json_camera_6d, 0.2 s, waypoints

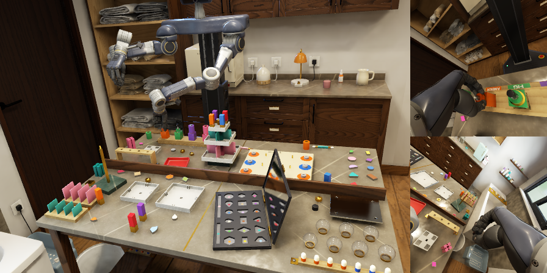R -419 -267 1617, 7 93 36, -35 36 -86, 5, tips 14 36 125, 24 55 126, 6 57 125, -10 42 60, -22 40 55. L -226 -49 1809, 5 91 40, 12 40 -91, 14, tips 16 -30 124, 23 -57 125, 5 -62 125, -10 -43 56, -22 -42 51. Base. Camera 752, -9 -91 -40
{"right": {"position": [-0.419, -0.267, 1.617], "rotation": [0.934, 0.065, -0.351, -0.350, 0.364, -0.863], "gripper": 0.005, "thumb": [0.014, 0.036, 0.125], "index": [0.024, 0.055, 0.126], "middle": [0.006, 0.057, 0.125], "ring": [-0.010, 0.042, 0.060], "little": [-0.022, 0.040, 0.055]}, "left": {"position": [-0.226, -0.049, 1.809], "rotation": [0.991, -0.095, 0.090, 0.120, 0.395, -0.911], "gripper": 0.014, "thumb": [0.016, -0.030, 0.124], "index": [0.023, -0.057, 0.125], "middle": [0.005, -0.062, 0.125], "ring": [-0.010, -0.043, 0.056], "little": [-0.022, -0.042, 0.051]}, "base": [0.000, 0.000, 0.000]}

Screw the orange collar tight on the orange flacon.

{"right": {"position": [-0.420, -0.267, 1.617], "rotation": [0.934, 0.065, -0.351, -0.350, 0.364, -0.863], "gripper": 0.000, "thumb": [0.015, 0.042, 0.123], "index": [0.023, 0.051, 0.125], "middle": [0.006, 0.055, 0.125], "ring": [-0.010, 0.042, 0.059], "little": [-0.021, 0.040, 0.054]}, "left": {"position": [-0.226, -0.048, 1.809], "rotation": [0.992, -0.094, 0.090, 0.120, 0.395, -0.911], "gripper": 0.002, "thumb": [0.017, -0.030, 0.124], "index": [0.023, -0.058, 0.124], "middle": [0.005, -0.062, 0.125], "ring": [-0.010, -0.043, 0.056], "little": [-0.021, -0.041, 0.051]}, "base": [0.000, 0.000, 0.000]}
